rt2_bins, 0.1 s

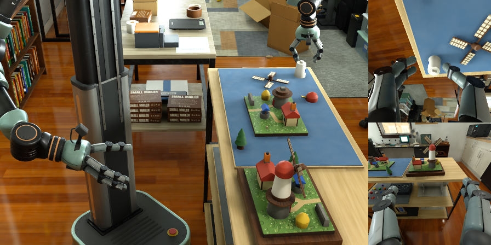R 461 -327 190, 65 70 -29, 74 -67 3, 126, tips 0 -75 146, 12 74 147, -12 74 147. L 339 676 121, -2 20 -98, -83 -54 -9, 53, tips 0 35 145, 12 -34 147, -12 -35 147. Base. Camera 1186 -832 862, -60 59 -53, 70 72 0

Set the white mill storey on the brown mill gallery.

0 128 128 128 128 128 128 0 128 128 128 128 128 128 128 128 128 121 135 126 127 134 128 149 128 128 128 128 128 128 128 128 128 128 128 128
